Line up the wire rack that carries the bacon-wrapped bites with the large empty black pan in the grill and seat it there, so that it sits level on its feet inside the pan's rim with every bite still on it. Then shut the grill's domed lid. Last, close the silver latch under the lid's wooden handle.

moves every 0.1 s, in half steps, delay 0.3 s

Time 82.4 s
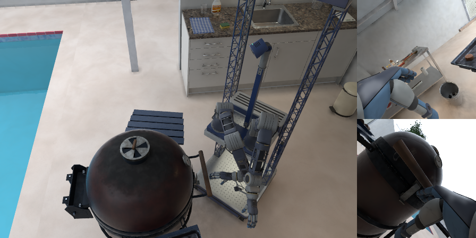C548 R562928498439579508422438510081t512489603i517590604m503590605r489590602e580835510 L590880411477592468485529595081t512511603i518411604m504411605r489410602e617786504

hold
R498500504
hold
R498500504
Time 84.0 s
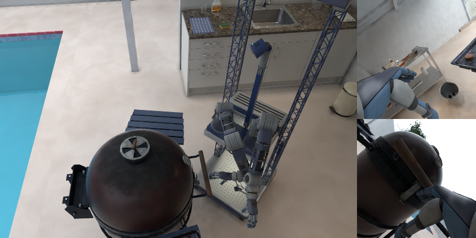C548 R561929498439579508422438510081t512489603i517590604m503590605r489590602e579835510 L590880411477592468485529595081t512511603i518411604m504411605r489410602e617786504

hold
hold
hold
hold
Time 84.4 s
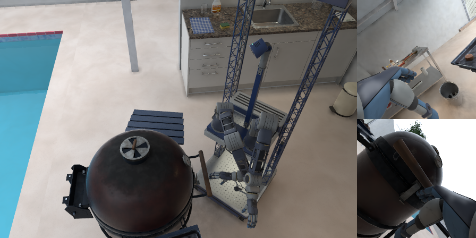C548 R561929498439579508422438510081t512489603i517590604m503590605r489590602e579835510 L590880411477592468485529595081t512511603i518411604m504411605r489410602e617786504

hold
hold
hold
hold
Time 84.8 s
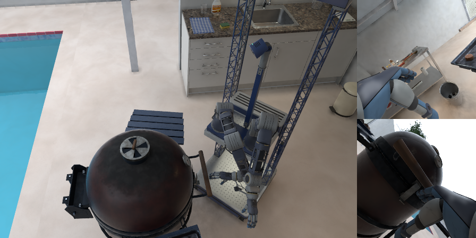C548 R561929498439579508422438510081t512489603i517590604m503590605r489590602e579835510 L590880411477592468485529595081t512511603i518411604m504411605r489410602e617786504

hold
hold
hold
hold
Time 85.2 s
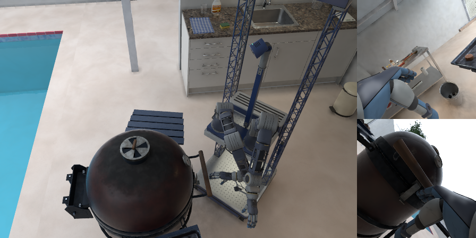C548 R561929498439579508422438510081t512489603i517590604m503590605r489590602e579835510 L590880411477592468485529595081t512511603i518411604m504411605r489410602e617786504

hold
hold
hold
hold
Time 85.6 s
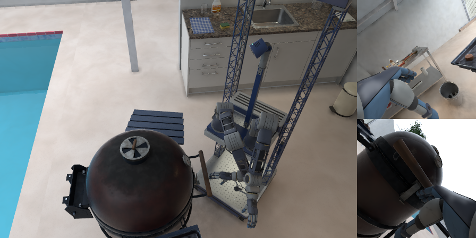C548 R561929498439579508422438510081t512489603i517590604m503590605r489590602e579835510 L590880411477592468485529595081t512511603i518411604m504411605r489410602e617786504

hold
hold
hold
hold
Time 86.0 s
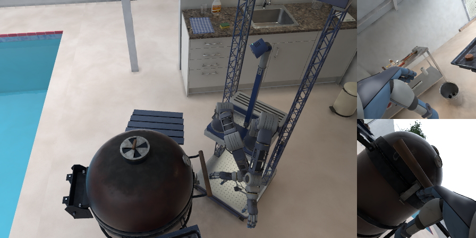C548 R561929498439579508422438510081t512489603i517590604m503590605r489590602e579835510 L590880411477592468485529595081t512511603i518411604m504411605r489410602e617786504

hold
hold
hold
hold
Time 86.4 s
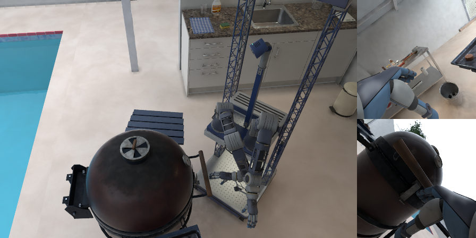C548 R561929498439579508422438510081t512489603i517590604m503590605r489590602e579835510 L590880411477592468485529595081t512511603i518411604m504411605r489410602e617786504

done
